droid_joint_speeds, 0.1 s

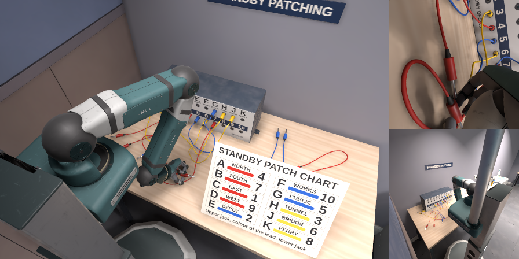R joints 22 90 130 -89 -45, 327 -124 0, 14 -51 -85, 98 20 3, 10, tips 17 29 107, 18 65 107, 6 43 74. Torso joints 792. Base. Camera -149 -433 963, 58 30 -76, 42 -91 -5

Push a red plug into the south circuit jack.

[0.00, 0.02, -0.01, -0.01, 0.00, 0.90, 0.000, 0.000, 0.000, 0.000, 0.000, 0.000, 0.000, 0.000, 0.000, 0.000, 0.000, 0.000, 0.00]
